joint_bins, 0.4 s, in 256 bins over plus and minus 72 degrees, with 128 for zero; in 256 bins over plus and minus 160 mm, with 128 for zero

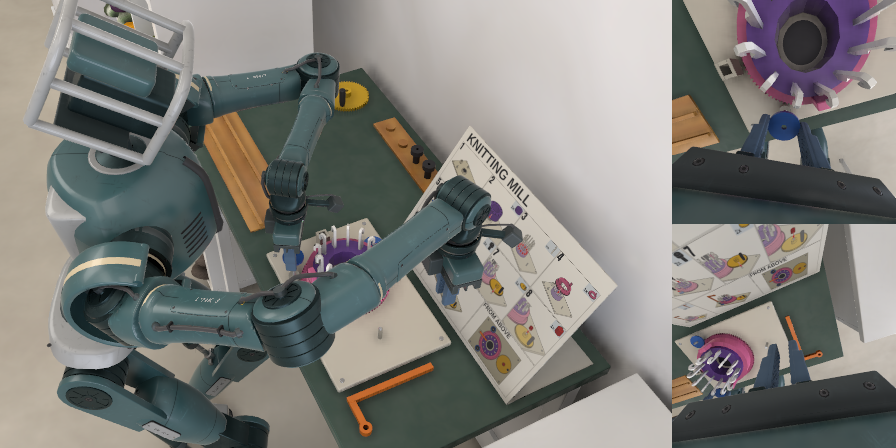R joints 119 28 -113 75 -63 89 27, 537 -170 221, 0 0 -100, 25 -97 0, 14. L joints 87 22 -88 128 -92 92 98, 284 34 80, 0 0 -100, -13 -99 0, 40. Torso joints 318. Base. Camera 334 -840 1143, 3 67 -74, 100 -4 0

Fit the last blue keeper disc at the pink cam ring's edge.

128 128 128 128 128 128 128 33 125 128 124 128 123 126 128 69 128 128 128 128
